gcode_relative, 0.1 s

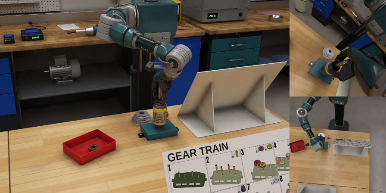R 540 -77 1016, 1 0 -100, -99 -16 -1, 29, tips 14 24 124, 24 69 125, 6 68 124, -10 40 61, -21 40 55. Base. Camera 1736 -421 1583, -89 21 -41, 22 97 1

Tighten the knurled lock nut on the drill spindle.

G91 G1 X0.2 Y-0.5 Z0.1 A0.2 B-0.2 C-11.8 S14.0
M100 (little) -0.5 -0.1 -1.6
